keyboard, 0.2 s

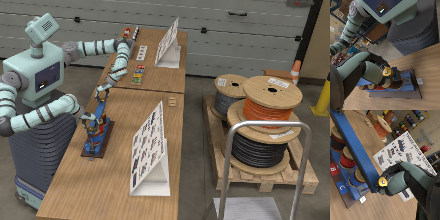R -310 1087 1350, 0 100 1, 96 0 28, 22, tips 13 21 104, 20 56 105, 5 56 105. L -289 1087 1618, -1 100 0, 91 0 40, 22, tips 14 -22 104, 21 -56 105, 5 -57 105. Base. Camera 2085, 3 58 82, 100 -6 0

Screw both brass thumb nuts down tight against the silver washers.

R> q1 x15 thumb -1 -4 1 index 1 3 1 middle 0 2 1 L> r1 q1 x15 thumb -1 5 2 index 0 -2 1 middle 0 -2 1
